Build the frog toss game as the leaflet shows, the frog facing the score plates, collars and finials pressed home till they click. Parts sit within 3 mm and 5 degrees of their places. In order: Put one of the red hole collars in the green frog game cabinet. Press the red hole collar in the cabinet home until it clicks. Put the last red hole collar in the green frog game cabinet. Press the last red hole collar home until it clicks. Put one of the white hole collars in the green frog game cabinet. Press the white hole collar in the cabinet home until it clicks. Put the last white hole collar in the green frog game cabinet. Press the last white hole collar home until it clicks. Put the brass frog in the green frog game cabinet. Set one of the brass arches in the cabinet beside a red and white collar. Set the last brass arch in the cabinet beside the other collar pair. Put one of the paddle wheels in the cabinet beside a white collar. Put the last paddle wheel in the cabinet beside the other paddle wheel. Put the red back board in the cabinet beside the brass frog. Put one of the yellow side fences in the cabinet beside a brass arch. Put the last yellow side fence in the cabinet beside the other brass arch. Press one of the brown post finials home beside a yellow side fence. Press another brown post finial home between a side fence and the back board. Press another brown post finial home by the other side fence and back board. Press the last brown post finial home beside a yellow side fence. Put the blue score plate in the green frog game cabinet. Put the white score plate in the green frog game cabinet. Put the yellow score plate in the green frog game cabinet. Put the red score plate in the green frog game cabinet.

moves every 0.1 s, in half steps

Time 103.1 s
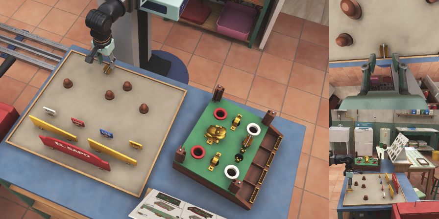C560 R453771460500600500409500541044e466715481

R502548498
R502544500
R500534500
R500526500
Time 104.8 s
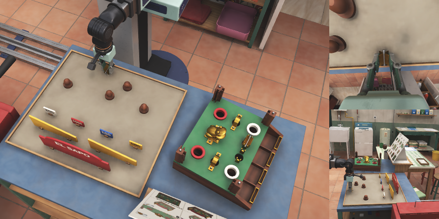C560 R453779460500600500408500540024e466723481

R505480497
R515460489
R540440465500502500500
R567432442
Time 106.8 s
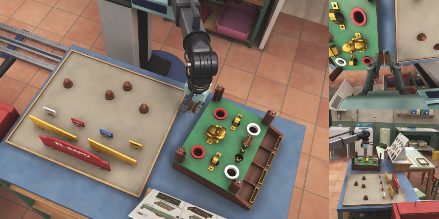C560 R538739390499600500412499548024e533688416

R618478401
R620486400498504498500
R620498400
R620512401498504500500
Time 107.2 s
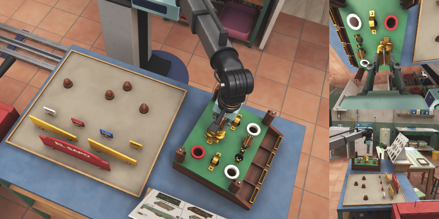C560 R560737372500600500413500549024e552685398

R610536408
R598556420
R569568440500502498500
R542568463
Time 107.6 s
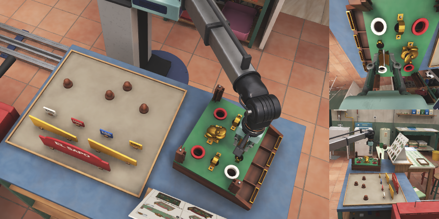C560 R576746359500600500414500551024e568692384

R522558484
R509544494
R502530498
R500522498
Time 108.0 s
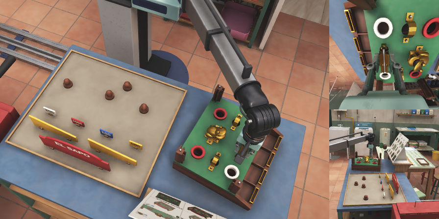C560 R577753358500600500414500551024e570700381

R500512500
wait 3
R500500500
hold
hold
R500502500
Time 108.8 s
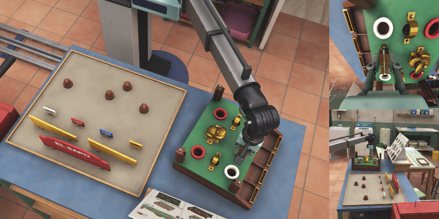C560 R577755358500600500414500551024e570701381

R500506500
R500510500
R500512500
R500514500
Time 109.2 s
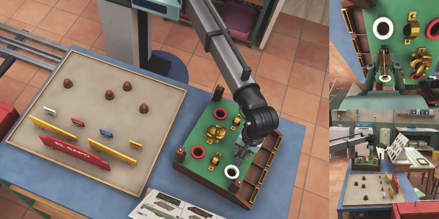C560 R577757358500600500414500551024e570702381

R500514500
R500514500
R500514500
R500514500
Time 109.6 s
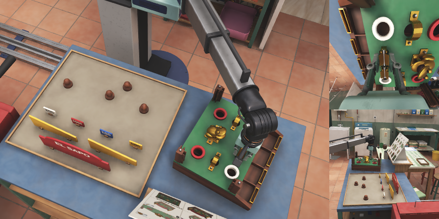C560 R578759358500600500414500551024e570705381

R500514500
R500510500
R500500500
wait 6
R500500498500500502500
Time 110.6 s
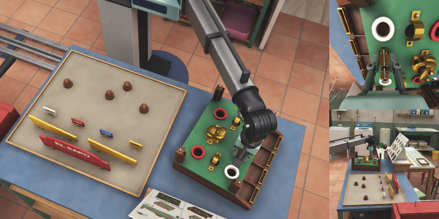C560 R578760358500600500414500551024e570706381

R502500498501500504500
hold
R502500498502500502516
R502500498500500500500
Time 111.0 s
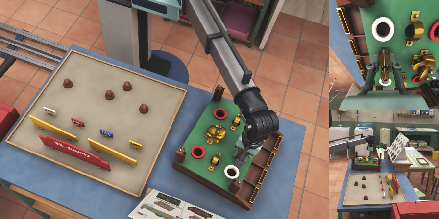C560 R578760358498600501414498551024e572706381

hold
hold
hold
hold
R498496500
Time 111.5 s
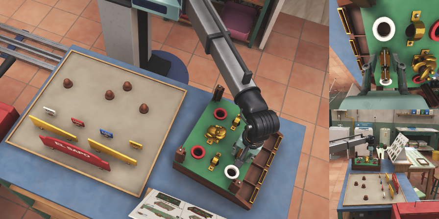C560 R578760357499600501414498551040e572706381

R498478500498500498500
R494452501
R471422502498492498500
R438406506500480498488
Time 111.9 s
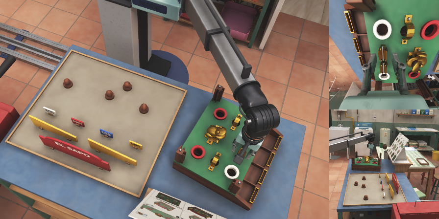C560 R575751357500600500413500549040e570699381

R398412508500468498500
R369432513500460500500
R351454513500454500500
R342468513500452500500
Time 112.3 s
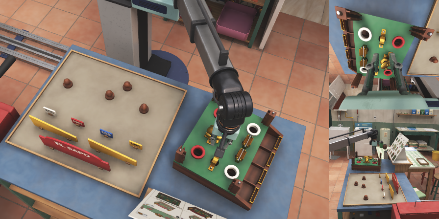C560 R552739359500600500403500526028e551688383

R338480513500450500500
R338486513500450502500
R338490515500450502500
R338494515500450502500
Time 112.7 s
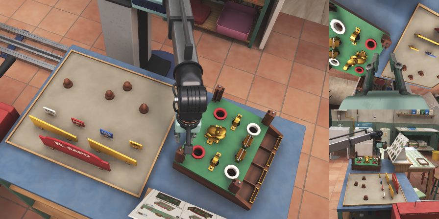C560 R523737361500600500400500495028e525685386

R336498514500450502500
R336500512500450502500
R338502513500450500500
R338504515502450500500
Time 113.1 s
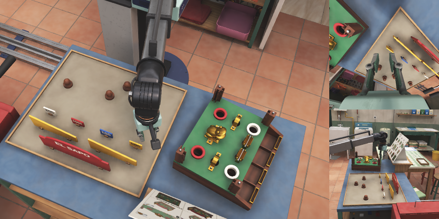C560 R498737363500600500405500469028e500685388

R338506515502450502500
R338508515500450502500
R338508515500448502500
R338510515500448500500
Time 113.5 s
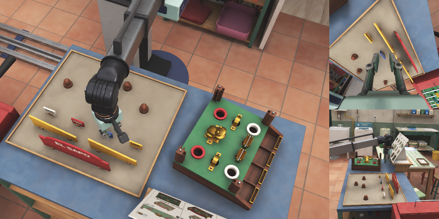C560 R465738366500600500422500438028e475686389

R338512513500450500500
R338516513500450500500
R340520513500452502500
R349524513500454502500
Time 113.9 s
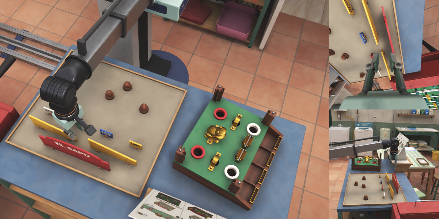C560 R437741368501600500444500417028e449688390

R371526511500460502500
R400528509500468502500
R431526507500478502500
R456526504500486500500
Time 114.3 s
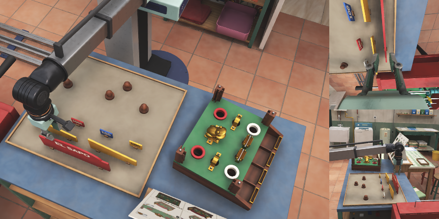C560 R420746369500600500460500408028e431692391

R475522501500492500500
R487518502
R494510501
hold
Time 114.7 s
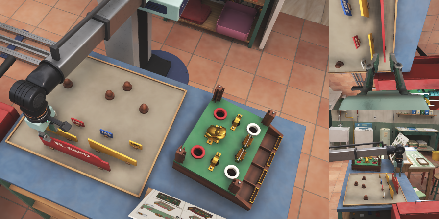C560 R417749369500600500462500407028e428695391

hold
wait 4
R518506493
R535510487
R551516480
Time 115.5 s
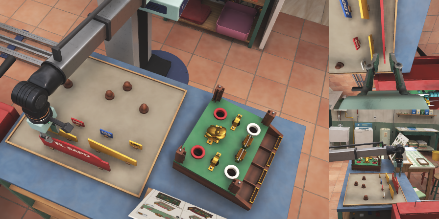C560 R419749369500600500462500407028e431696390

R556520476
R556524476
R553530478
R544538482
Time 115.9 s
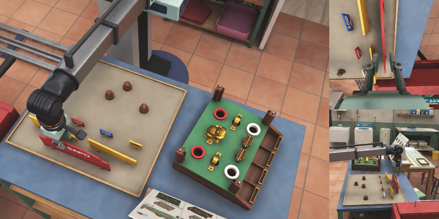C560 R429753364500600500462500407028e439700387

R531546486
R516548493
R507544497
R502534498
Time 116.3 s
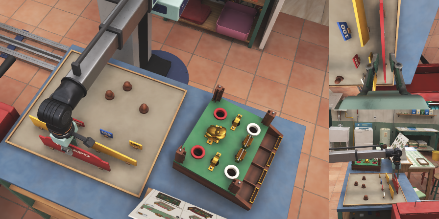C560 R433761362500600500462500407028e443707386

R502524500
R500514500
R500506500
hold
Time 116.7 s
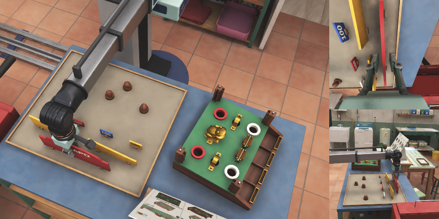C560 R434765362500600500462500407028e443710386

R500500500500500500472
hold
hold
hold
hold
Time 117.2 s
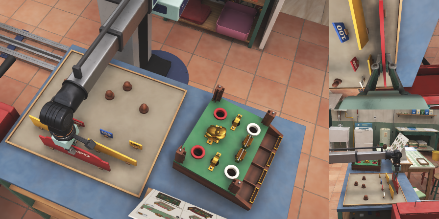C560 R434765362500600500462500407006e443710386

hold
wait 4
R500478500
R502454500
R516416503500506500500
